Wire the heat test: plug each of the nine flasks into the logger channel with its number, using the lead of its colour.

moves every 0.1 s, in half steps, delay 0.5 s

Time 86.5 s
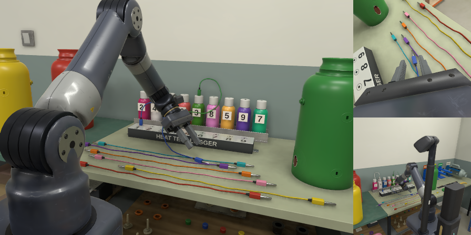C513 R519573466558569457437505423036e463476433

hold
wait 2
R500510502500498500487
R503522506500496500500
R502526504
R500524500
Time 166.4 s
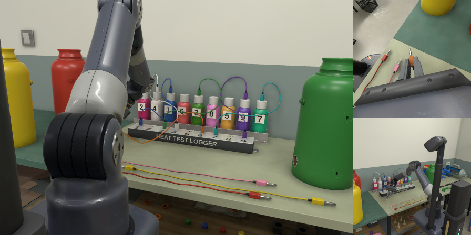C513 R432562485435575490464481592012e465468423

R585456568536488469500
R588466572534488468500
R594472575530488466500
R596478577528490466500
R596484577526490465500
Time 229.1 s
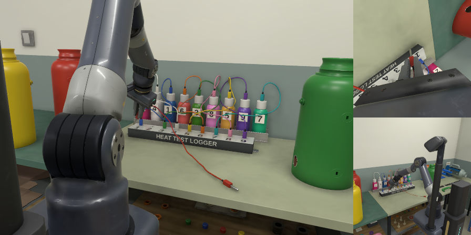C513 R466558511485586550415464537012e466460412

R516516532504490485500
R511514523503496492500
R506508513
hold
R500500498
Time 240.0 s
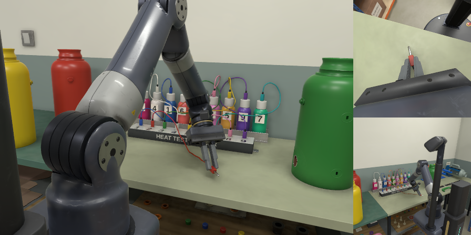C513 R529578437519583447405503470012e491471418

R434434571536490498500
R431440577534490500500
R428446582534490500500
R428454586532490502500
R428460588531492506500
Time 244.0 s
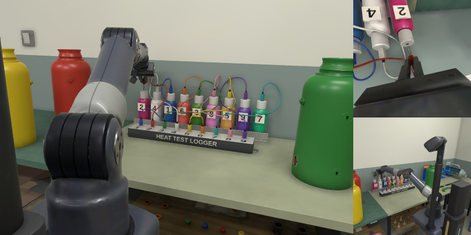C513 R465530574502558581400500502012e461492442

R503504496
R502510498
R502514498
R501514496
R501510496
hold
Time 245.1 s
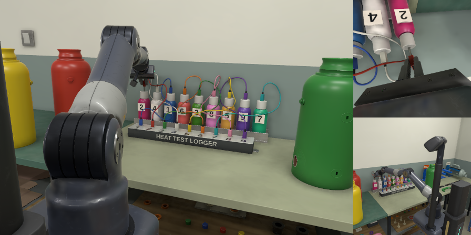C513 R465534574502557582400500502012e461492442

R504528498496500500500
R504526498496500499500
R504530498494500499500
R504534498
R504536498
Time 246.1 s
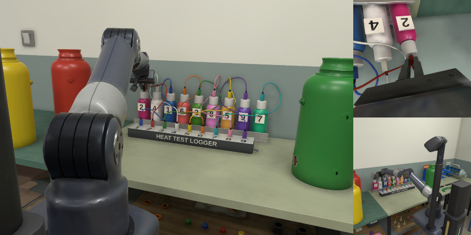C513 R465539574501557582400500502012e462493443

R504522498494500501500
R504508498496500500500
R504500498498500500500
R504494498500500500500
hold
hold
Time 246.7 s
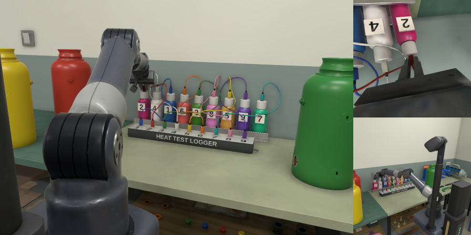C513 R465539574502557582400500502012e461493443

R504496498500500500524
R504498498
hold
R500496496
R499488488
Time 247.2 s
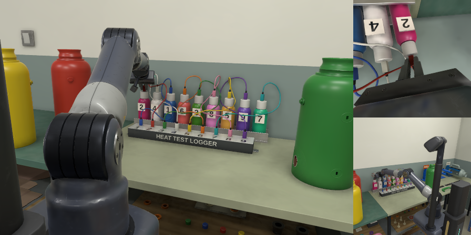C513 R465539574501557582400500502012e461493442

R499478478
R501466458
R500460436
R500456417
R500460407500502500540
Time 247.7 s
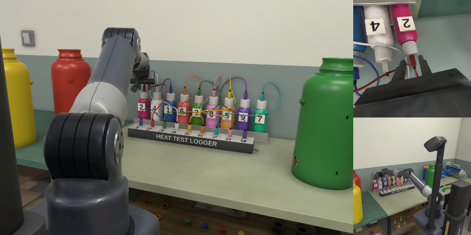C513 R465539574501557582400500502036e462493442

R500466401500502500540
R499474397500500500540
R499482395498500500535
R499486397498500500500
R499492409
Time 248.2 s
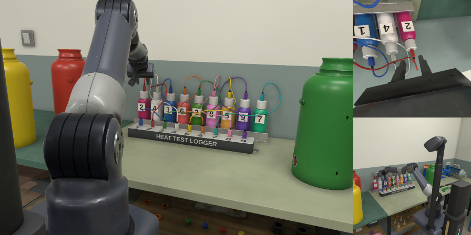C513 R465529558502557582400500502036e461476431

R501496429
R502498451
R500500470
R500500486
hold
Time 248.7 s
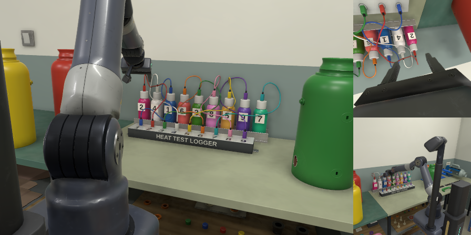C513 R464524531502557582400500502077e461457408

hold
hold
hold
hold
R500500500
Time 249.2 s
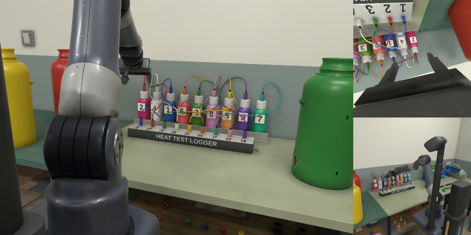C513 R464524521502557582400500502080e461452399

hold
hold
hold
R502498498
hold
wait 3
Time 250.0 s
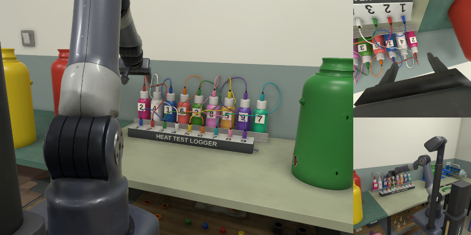C513 R464524522502557582400500502080e461452399

hold
hold
hold
hold
hold
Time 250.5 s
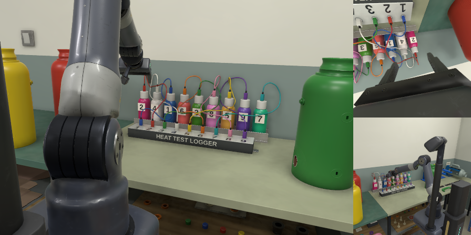C513 R464524522502557582400500502080e461452399

done
